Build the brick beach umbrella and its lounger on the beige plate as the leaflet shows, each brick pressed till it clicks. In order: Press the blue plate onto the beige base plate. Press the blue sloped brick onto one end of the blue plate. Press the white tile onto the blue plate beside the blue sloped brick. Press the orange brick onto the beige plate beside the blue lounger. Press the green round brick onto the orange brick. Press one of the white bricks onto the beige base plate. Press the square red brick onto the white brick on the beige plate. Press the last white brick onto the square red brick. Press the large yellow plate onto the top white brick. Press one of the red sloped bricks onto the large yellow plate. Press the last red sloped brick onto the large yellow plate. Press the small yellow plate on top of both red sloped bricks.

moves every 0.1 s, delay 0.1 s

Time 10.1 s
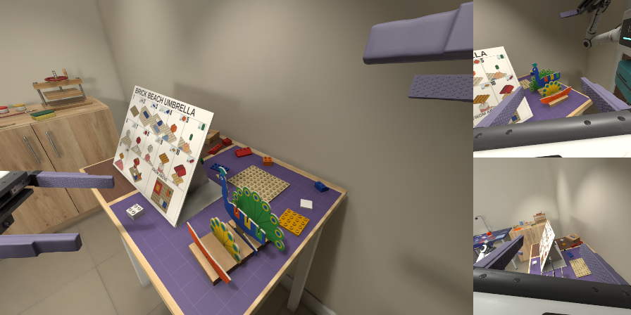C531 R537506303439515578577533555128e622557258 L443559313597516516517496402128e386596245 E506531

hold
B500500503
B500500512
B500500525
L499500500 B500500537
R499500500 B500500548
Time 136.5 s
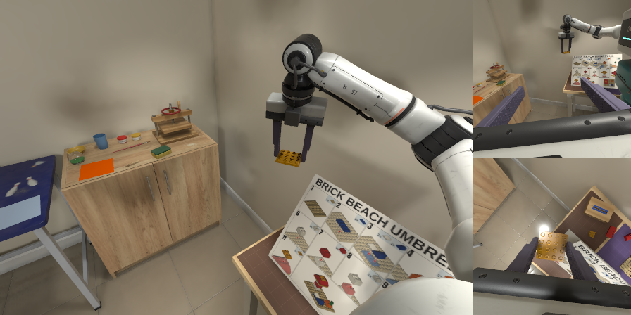C532 R537575375509598519592500460063e590541327 L400559252560516579580496440128e406595163 E463532

R500501501 L500501502 B500500460
R502500500 B500500450
B500500442
L500499501 B500500436
B500500431
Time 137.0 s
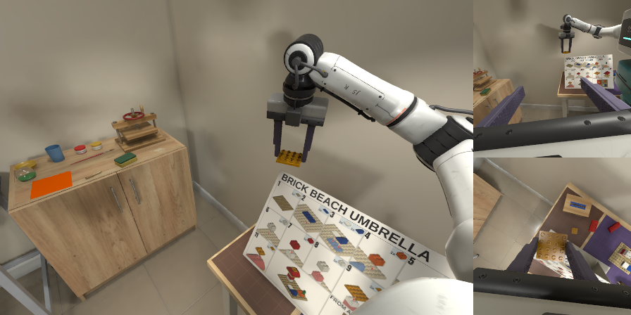C532 R537575375508598519592500460063e590540327 L400559252560516579580496440128e406595163 E463532

B500500426
R501500499 B500500423
B500500422
L500500500500500500500 B500500422
B500500424
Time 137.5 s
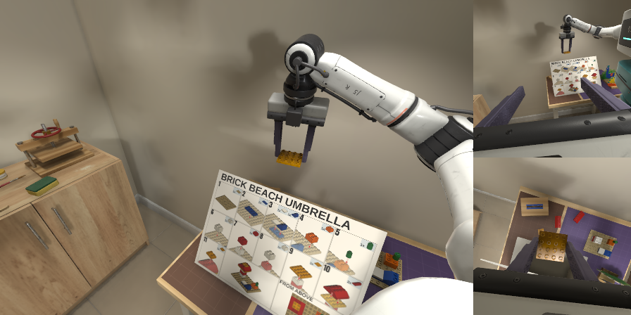C532 R538575375508598519592500460063e591540327 L400559253560516578580496440128e405595163 E463532

B500500428
B500500433
B500500438
B500500446
R499500500 B500500455
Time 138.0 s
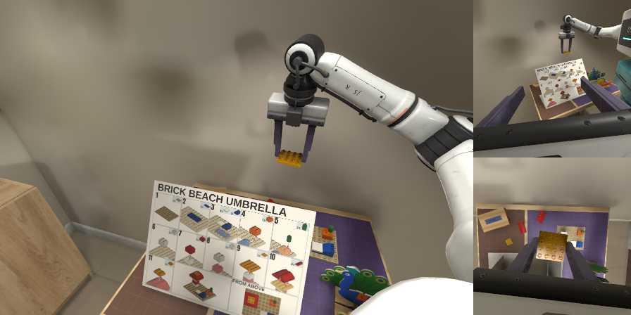C532 R538575375508598519592500460063e591540327 L400559253560516578580496440128e405595163 E463532

B500500464
L499501499 B500500474
R499500501 B500500485
L500500498
R499500500
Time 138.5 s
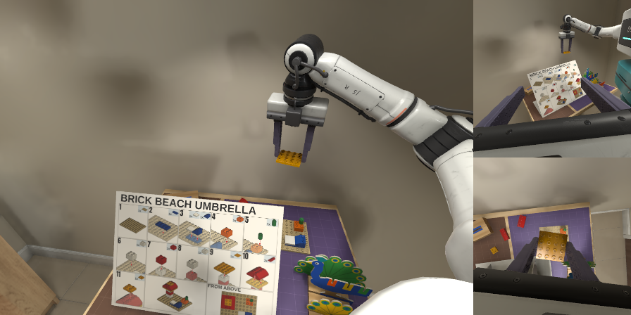C532 R537575375508598519592500460063e590541327 L400559253560517578580496440128e405595163 E463532

L500500500
hold
hold
hold
R498512500500499500500
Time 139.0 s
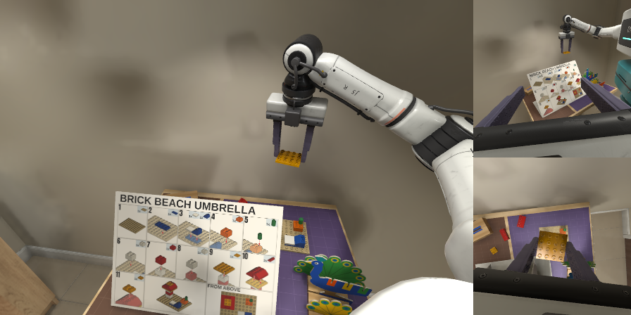C532 R537575375508598519592500460063e590541327 L400559252560516578580496440128e406595163 E463532

R496525501500497500500
R493538503500495500500
R490546504500492500500
R489551504500489500500
R489553504501489501500
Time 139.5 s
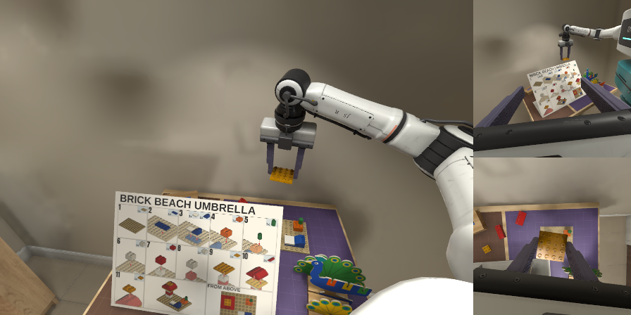C532 R533594376507598520595499470063e592544326 L400559252560516578580496440128e406595163 E463532

R491555503501491501500
R494554501500494501500
R497550501500497500500
R499543501501498500500
R499532500
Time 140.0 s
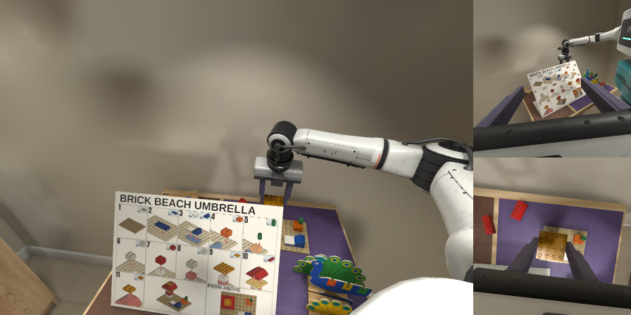C532 R530623377504598520598499482063e592551325 L400559252560516578580496440128e406595163 E463532

R500521500
R500512500
R500506499
R500502500
R500500500
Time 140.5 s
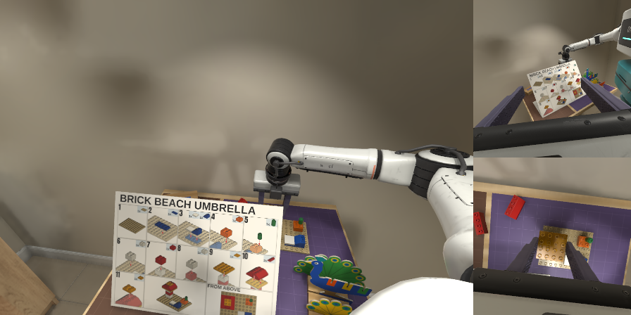C532 R530631377504598521598500482063e591554325 L400559252560516578580496440128e406595163 E463532

hold
hold
hold
R500505500
R501509500
R501509500
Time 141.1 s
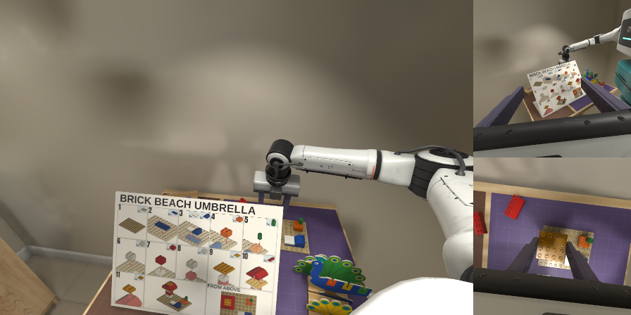C532 R530633377504598521598500482063e591555325 L400559252560516578580496440128e406595163 E463532

R500507500
R500504501
R500501502
R499501501
R499501498
